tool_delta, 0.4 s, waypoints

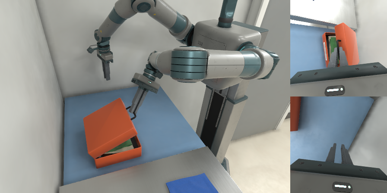R -225 581 1044, 0 100 0, -54 0 84, 21. L -45 562 694, -41 76 -51, -75 -59 -28, 8. Base. Camera 749, 1 57 82, 100 -2 0

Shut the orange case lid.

R500500500500500500500 L489445529501500501497 B500500500
